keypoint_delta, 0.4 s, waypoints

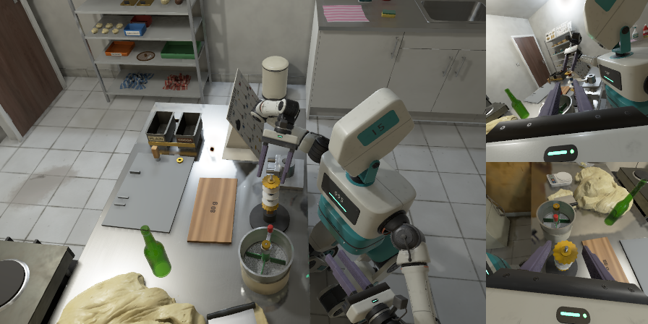R 73 939 824, -26 72 -64, -92 0 38, 79. L 233 882 468, -40 7 91, 90 18 39, 32. Base. Camera 1210, -2 72 69, 100 3 0

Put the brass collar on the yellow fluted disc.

R472440508437501516504501519 L500500500500500500500500500 B500500500
